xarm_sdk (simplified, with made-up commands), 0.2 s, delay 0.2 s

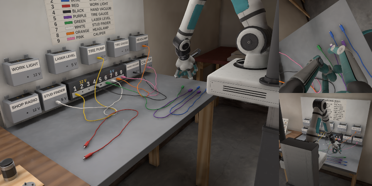R 445 -163 111, 13 -53 -84, -14 83 -55, 39, tips 0 28 99, 22 -7 146, 16 22 109, -16 22 108, -21 -7 147. Base. Camera -191 1038 526, 60 -71 -36, -78 -63 -5
arm.set_servo_cartesian([445.1, -163.4, 110.8, -146.9, 1.7, -169.2])
arm.set_gripper_position(209)
arm.move_thumb(0.0, 28.3, 99.5)
arm.move_index(21.6, -6.6, 146.5)
arm.move_middle(16.0, 21.7, 108.6)
arm.move_ring(-16.1, 21.7, 108.3)
arm.move_little(-21.3, -7.3, 146.8)
base.move(0.0, 0.0, 0.0)

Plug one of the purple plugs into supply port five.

arm.set_servo_cartesian([436.2, -154.4, 56.9, -146.7, 0.2, -175.7])
arm.move_thumb(0.0, 28.2, 100.2)
arm.move_index(22.2, -6.0, 146.5)
arm.move_middle(16.0, 21.8, 108.7)
arm.move_ring(-16.1, 21.8, 108.3)
arm.move_little(-21.7, -7.8, 146.6)
